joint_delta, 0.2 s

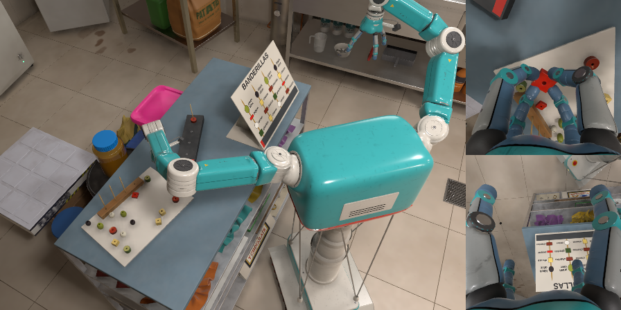R joints 117 56 -69 78 -62 115 146, 439 -204 399, 0 0 -100, 0 100 0, 126, tips 0 -73 123, 72 0 123, 0 72 123, -72 0 123. L joints 92 119 -107 96 -74 76 -128, 285 650 110, 1 -1 -100, -47 -88 0, 19, tips 0 17 122, 16 0 123, 0 -16 122, -17 0 122. Torso joints 445. Base. Camera -676 528 1313, 62 -10 -78, -22 -97 -5

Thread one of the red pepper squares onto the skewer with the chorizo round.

L504428532471509522544485t500489494i484500491m500515491r515500492
